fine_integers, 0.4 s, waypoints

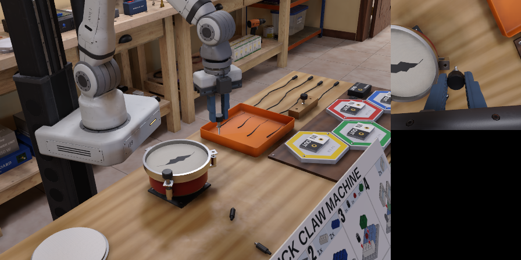R 494 -112 185, 0 -1 -100, 70 72 0, 24. Base. Camera 823 -1017 673, -35 80 -48, 93 37 -5
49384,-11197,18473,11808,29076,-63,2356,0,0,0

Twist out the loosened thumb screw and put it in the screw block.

54095,3463,18962,14328,27973,-80,0,-1,0,-2
